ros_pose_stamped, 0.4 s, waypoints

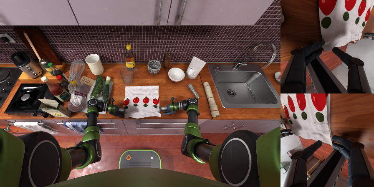R 451 -174 920, 0 59 -81, 0 -81 -59, 26, tips 0 -22 145, 12 21 146, -12 21 147. L 440 136 920, 1 -59 -81, -1 -81 59, 27, tips 0 23 145, 12 -21 147, -12 -21 147. Base. Head 0 60. Camera 100 0 1828, 50 0 -87, 0 -100 0
right_pose: {position: {x: 0.4507, y: -0.1738, z: 0.9202}, orientation: {x: -0.951, y: 0.000, z: -0.001, w: 0.310}}
right_gripper: {position: 0.0264}
right_thumb: {thumb_x: 0.0000, thumb_y: -0.0223, thumb_z: 0.1454}
right_index: {index_x: 0.0115, index_y: 0.0214, index_z: 0.1463}
right_middle: {middle_x: -0.0115, middle_y: 0.0212, middle_z: 0.1465}
left_pose: {position: {x: 0.4404, y: 0.1357, z: 0.9197}, orientation: {x: 0.951, y: -0.002, z: 0.004, w: 0.310}}
left_gripper: {position: 0.0267}
left_thumb: {thumb_x: 0.0000, thumb_y: 0.0225, thumb_z: 0.1453}
left_index: {index_x: 0.0115, index_y: -0.0211, index_z: 0.1467}
left_middle: {middle_x: -0.0115, middle_y: -0.0215, middle_z: 0.1466}
base: {forward: 0.0000, left: 0.0000, turn_left: 0.000}
head: {pan: -0.001, tilt: 1.050}

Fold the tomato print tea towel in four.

right_pose: {position: {x: 0.4507, y: -0.1906, z: 0.9411}, orientation: {x: -0.951, y: 0.000, z: 0.000, w: 0.309}}
right_gripper: {position: 0.0268}
right_thumb: {thumb_x: 0.0000, thumb_y: -0.0230, thumb_z: 0.1453}
right_index: {index_x: 0.0115, index_y: 0.0218, index_z: 0.1464}
right_middle: {middle_x: -0.0115, middle_y: 0.0215, middle_z: 0.1465}
left_pose: {position: {x: 0.4400, y: 0.1524, z: 0.9408}, orientation: {x: 0.951, y: -0.002, z: 0.003, w: 0.309}}
left_gripper: {position: 0.0272}
left_thumb: {thumb_x: 0.0000, thumb_y: 0.0226, thumb_z: 0.1455}
left_index: {index_x: 0.0115, index_y: -0.0222, index_z: 0.1466}
left_middle: {middle_x: -0.0115, middle_y: -0.0213, middle_z: 0.1466}
base: {forward: 0.0002, left: 0.0000, turn_left: 0.000}
head: {pan: 0.001, tilt: 1.049}
